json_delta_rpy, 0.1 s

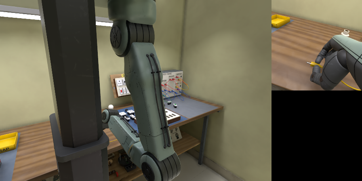R -47 330 54, -45 8 -89, 3 100 7, 0, tips 23 41 128, 25 66 131, 8 53 76, -13 50 68. Base. Camera -179 -435 551, 51 82 -26, 85 -53 0

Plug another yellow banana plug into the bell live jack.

{"arm": {"position": {"x": 8.7, "y": 1.9, "z": 20.6}, "rotation": {"roll": 0.9, "pitch": 1.4, "yaw": 0.9}}}
